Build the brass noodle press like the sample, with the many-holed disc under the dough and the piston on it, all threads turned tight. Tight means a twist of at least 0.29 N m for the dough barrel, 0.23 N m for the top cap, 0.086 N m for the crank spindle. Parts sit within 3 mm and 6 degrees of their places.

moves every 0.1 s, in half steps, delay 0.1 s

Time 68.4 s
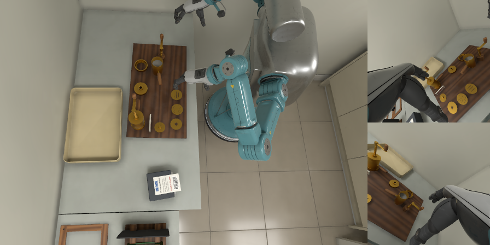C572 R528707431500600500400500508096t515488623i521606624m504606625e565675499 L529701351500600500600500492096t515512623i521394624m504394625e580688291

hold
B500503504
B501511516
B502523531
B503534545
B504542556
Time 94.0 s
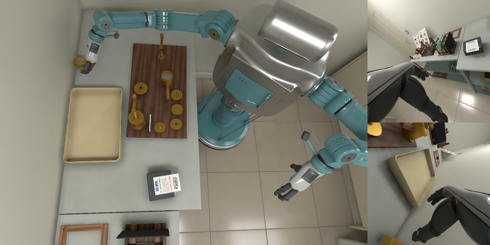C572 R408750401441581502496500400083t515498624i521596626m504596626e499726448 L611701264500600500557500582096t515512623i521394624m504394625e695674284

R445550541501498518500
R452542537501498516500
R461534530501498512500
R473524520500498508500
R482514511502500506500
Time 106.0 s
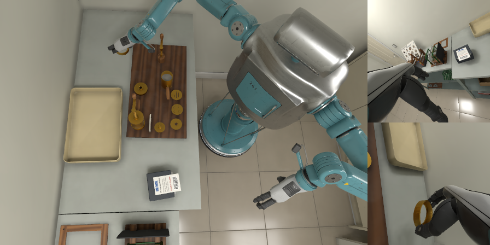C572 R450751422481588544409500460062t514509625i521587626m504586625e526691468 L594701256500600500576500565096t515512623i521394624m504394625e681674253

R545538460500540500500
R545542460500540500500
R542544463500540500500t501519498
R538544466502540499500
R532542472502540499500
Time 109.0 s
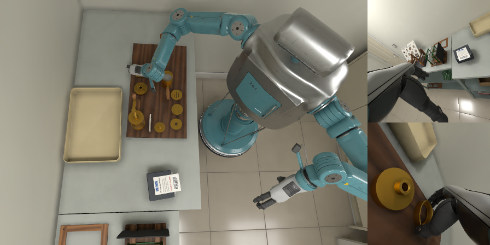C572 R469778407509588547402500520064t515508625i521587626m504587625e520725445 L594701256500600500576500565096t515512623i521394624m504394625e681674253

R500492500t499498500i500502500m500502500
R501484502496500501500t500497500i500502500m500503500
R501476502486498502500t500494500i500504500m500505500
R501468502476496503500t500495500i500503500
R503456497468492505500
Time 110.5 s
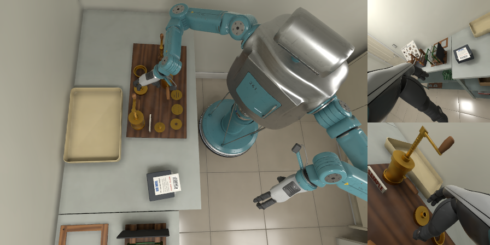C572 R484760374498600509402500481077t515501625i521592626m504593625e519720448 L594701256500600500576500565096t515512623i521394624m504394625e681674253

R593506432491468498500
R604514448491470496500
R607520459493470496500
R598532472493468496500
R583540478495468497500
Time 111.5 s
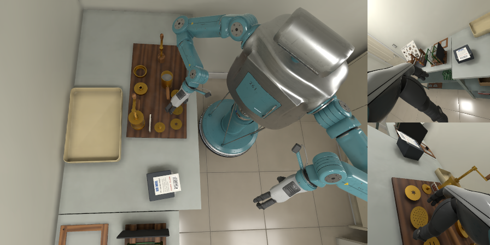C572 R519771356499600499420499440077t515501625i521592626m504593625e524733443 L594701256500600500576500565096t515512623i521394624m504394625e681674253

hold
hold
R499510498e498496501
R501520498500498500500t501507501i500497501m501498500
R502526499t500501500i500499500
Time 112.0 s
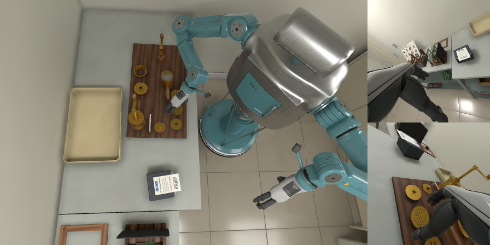C572 R519773356499600499420499440077t515501625i521592626m504593625e524733443 L594701256500600500576500565096t515512623i521394624m504394625e681674253

R502528499t500505500i500498500
R500524500t501512500i500492500m500496500
R500516500t500499500i500501500m500499500
Ri500502500
Ri500504499
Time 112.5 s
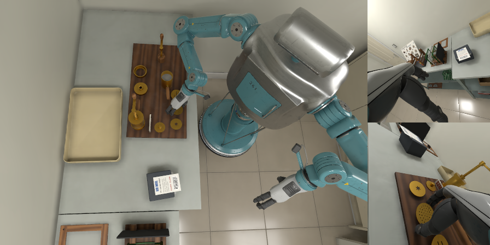C572 R519778356499600499420499440063t516510625i521587626m504589625e525734444 L594701256500600500576500565096t515512623i521394624m504394625e681674253

Rt500497499
hold
R500500500
Rt500503500i500495500m500495500
Rt500506500
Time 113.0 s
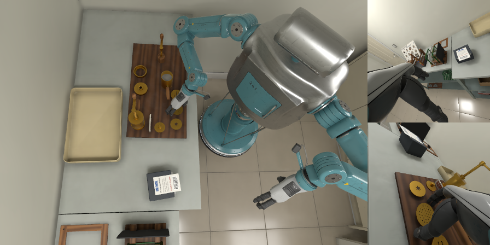C572 R519778356499600499420499440072t515503624i521591625m504590625e525734444 L594701256500600500576500565096t515512623i521394624m504394625e681674253

Ri500494500m500495500
Rt500505500i500495500m500495500
Rt500505500i500495500m500495500
Rt500505500i500495500m500495500
Rt500504500i500495500m500495500
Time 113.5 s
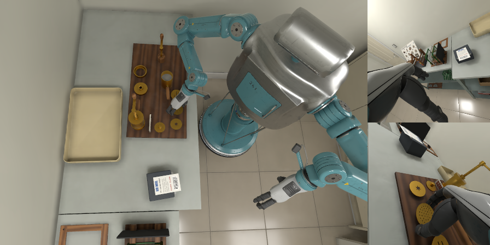C572 R519778356499600499420499440056t515511624i521582625m504582626e525734444 L594701256500600500576500565096t515512623i521394624m504394625e681674253

Rt500501500i500499500m500499500
Rt500502500
hold
hold
hold
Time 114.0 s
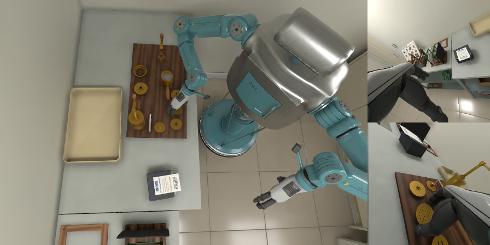C572 R519778356499600499420499440056t515510624i521581625m504581626e525734444 L594701256500600500576500565096t515512623i521394624m504394625e681674253

R500498500
R500494500
R500488500
R500480500
R496468501
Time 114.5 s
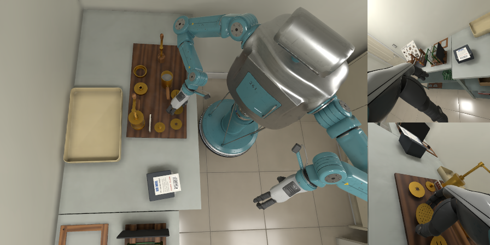C572 R519777356499600499420499440056t515511624i521581625m504581626e525734444 L594701256500600500576500565096t515512623i521394624m504394625e681674253

R492456502
R477446507
R458442514
R439446519
R426456525
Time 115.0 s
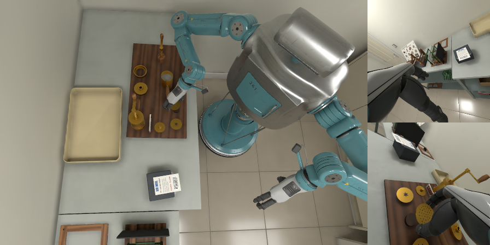C572 R513764358499600499420499440056t515511624i521581625m504581626e521728445 L594701256500600500576500565096t515512623i521394624m504394625e681674253

R419468531
R415476539
R418484546
R422490554
R428496560
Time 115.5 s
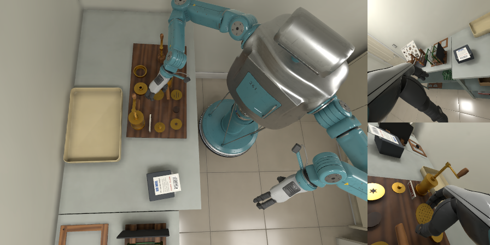C572 R492757368499600499420499440056t515511624i521581625m504581626e520714455 L594701256500600500576500565096t515512623i521394624m504394625e681674254

R432500567
R440504575
R450506581
R458512585
R465520587
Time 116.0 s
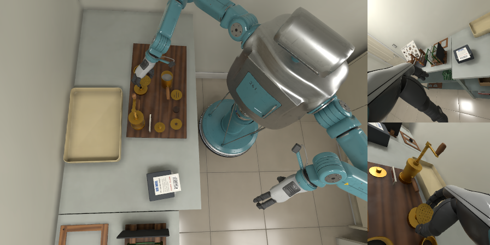C572 R478758384499600499420499440056t515511624i521581625m504581626e525696466 L594701256500600500576500565096t515512623i521394624m504394625e681674254

R470528583
R476536576
R482544559
R489546541
R494542524
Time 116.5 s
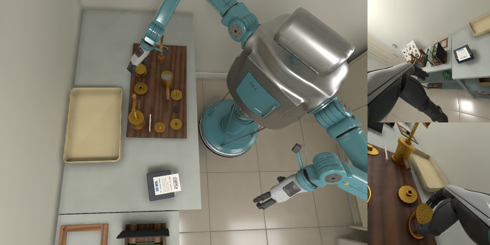C572 R470767405499600499420498440056t515511624i521581625m504581626e528682470 L594701256500600500576500565096t515512623i521394624m504394625e681674254

R497534511
R499522504
R500510500
hold
hold
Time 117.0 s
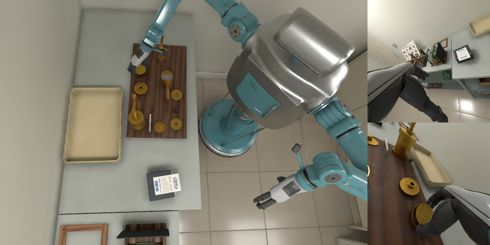C572 R470773408499600499420499440056t515511624i521581625m504581626e528685469 L594701256500600500576500565096t515512623i521394624m504394625e681674253

hold
hold
R498500501
R496504501
R496506501
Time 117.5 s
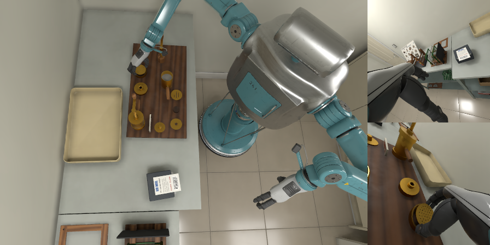C572 R469773408499600499420499440056t515511624i521581625m504581626e528686469 L594701256500600500576500565096t515512623i521394624m504394625e681674253

R498508501
hold
R500502500
hold
hold
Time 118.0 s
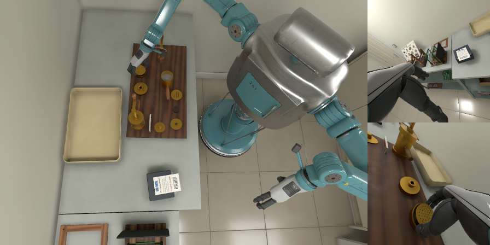C572 R469775408499600499420499440056t515511624i521581625m504581626e527687469 L594701256500600500576500565096t515512623i521394624m504394625e681674253

R500498500t500501500
R500494500t500501500
R500484500502494499500t500499500i500501500m500501500
R502474499502484499500t500498500i500502500m500502500
R506460498500474500500t500497500i500503500m500503500e507468502
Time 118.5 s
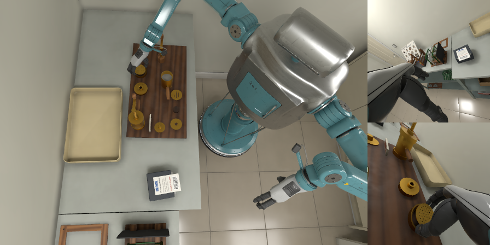C572 R469772408499600500422499437057t515510624i521582625m504582626e528686469 L594701256500600500576500565096t515512623i521394624m504394625e681674253

R510446497500468500500t500495500i500506500m500507500e512464505
R520434490500464500500t500490500i500511500m500511500
R535432484499462498500t500492500
R552442477499462498500
R565456473499462498500
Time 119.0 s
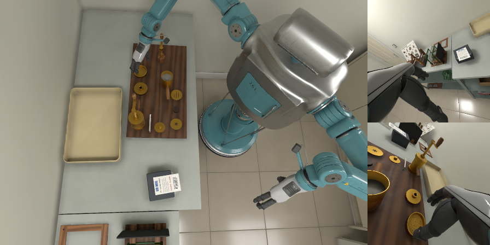C572 R474757405499600500444499417078t515500624i521593625m504593626e531676471 L594701255500600500576500565096t515512623i521394624m504394625e681674253

R572474469499462498500
R576486468502462499500
R578494467502462499500
R574498468499462498500
R565498471499462498500
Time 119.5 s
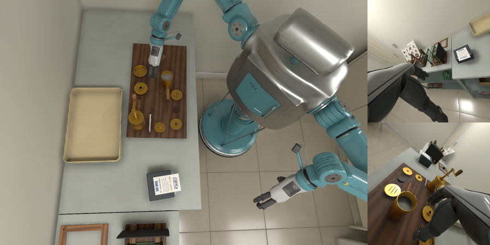C572 R494752397499600500475500403079t515499624i521594625m504594626e535672473 L594701256500600500576500565096t515512623i521394624m504394625e681674253

R554498476499464498500
R539500483499470498500
R526500488499478498500
R513500494500488500500
R506500498
